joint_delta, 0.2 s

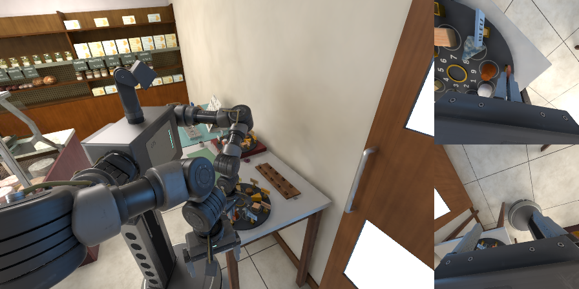R joints 137 51 -130 129 -72 21 -138, 410 -360 1141, 0 0 -100, -88 -47 0, 110. L joints 94 -8 -114 102 -65 -1 -11, 399 -32 933, 0 0 -100, -51 -86 0, 4. Torso joints 819. Base. Camera 519 -637 1667, -21 84 -50, 98 19 -9

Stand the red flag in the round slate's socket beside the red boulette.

L494499496495502496496499 B500500500
